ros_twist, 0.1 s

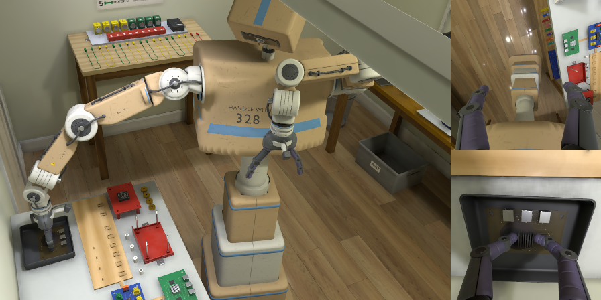R 118 -720 842, -1 0 -100, 97 23 -1, 27, tips 0 -23 146, 0 21 146. L 284 -21 1233, 0 0 -100, 0 -100 0, 126, tips 0 75 146, 0 -74 147. Base. Camera 1230 -355 2095, -77 15 -62, 15 99 5

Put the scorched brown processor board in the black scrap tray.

right_twist: {linear: {x: 0.000, y: 0.000, z: 0.000}, angular: {x: 0.00, y: 0.00, z: 0.00}}
right_gripper: {position: 0.031}
right_thumb: {thumb_x: 0.000, thumb_y: 0.000, thumb_z: 0.000}
right_index: {index_x: 0.000, index_y: 0.016, index_z: -0.001}
left_twist: {linear: {x: 0.000, y: 0.003, z: 0.000}, angular: {x: 0.00, y: 0.00, z: 0.00}}
left_gripper: {position: 0.126}
left_thumb: {thumb_x: 0.000, thumb_y: 0.000, thumb_z: 0.000}
left_index: {index_x: 0.000, index_y: 0.000, index_z: 0.000}
cmd_vel: {linear: {x: 0.000, y: 0.000}, angular: {z: 0.00}}
